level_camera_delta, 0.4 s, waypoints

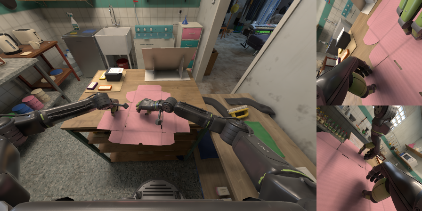R -100 536 422, -31 91 26, -89 -38 25, 32, tips 14 23 125, 21 70 125, 4 70 125, -12 71 122, -27 73 109. L -285 545 430, -23 97 -5, 0 -6 -100, 31, tips 15 -24 124, 21 -70 126, 4 -70 125, -12 -71 122, -28 -72 109. Base. Head 0 48. Camera 564, 0 74 67, 100 0 0

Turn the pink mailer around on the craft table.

R500508500500500501505t500495501i500501500m500500500r500500500l500499500 L498504480499500500498t500500500i500505498m500499500l500500500 B500500500 E500499
